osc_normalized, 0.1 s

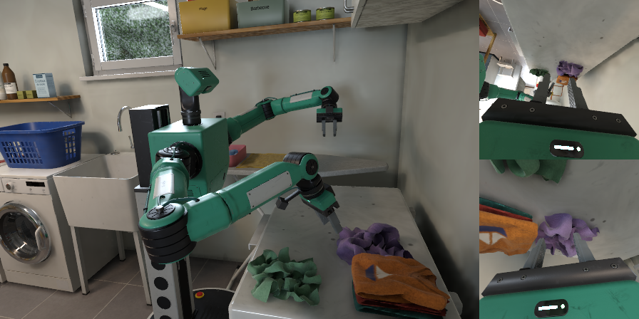R 559 -300 121, 38 26 -89, -57 82 -1, 51. L 570 284 265, 0 -71 -71, 100 0 0, 33. Base. Camera 528 -1168 551, -24 94 -26, 97 23 -6

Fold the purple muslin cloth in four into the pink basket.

[0.002, 0.003, -0.006, 0.000, 0.000, 0.000, 0.13, 0.000, 0.000, 0.000, 0.000, 0.000, 0.000, 0.40, 0.000, 0.000, 0.000]
